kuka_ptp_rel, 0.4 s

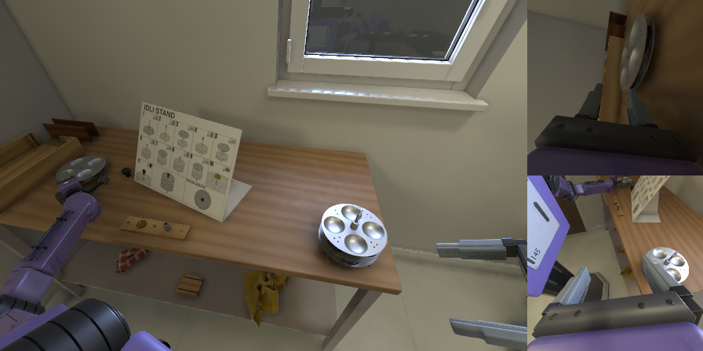R joints 139 82 59 128 129 74 -84, 364 -140 1091, -5 83 -56, 98 14 12, 94. L joints 152 125 36 70 -42 42 -5, 330 910 880, 29 95 -10, -2 -9 -100, 44. Torso joints 689. Base. Head 27 41. Camera 125 38 1412, 67 34 -66, 45 -89 0

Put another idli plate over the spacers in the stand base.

R: PTP_REL {A1 0.10, A2 0.10, A3 0.06, A4 0.02, A5 -0.02, A6 0.15, A7 0.03}
L: PTP_REL {A1 1.16, A2 -4.11, A3 -5.42, A4 -5.16, A5 -0.29, A6 -0.77, A7 6.59}
